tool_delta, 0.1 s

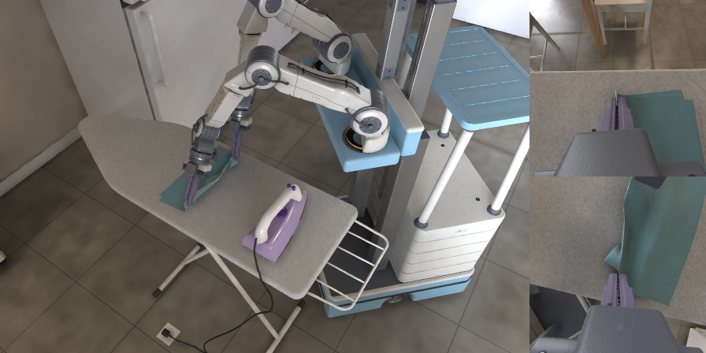R -136 1126 1114, -16 94 -32, -90 -1 43, 2. L -279 1123 895, -31 78 -54, -87 0 49, 2. Camera 2035, -2 75 66, 100 3 0

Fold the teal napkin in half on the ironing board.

R500500501500500500498 L499500501500500500499
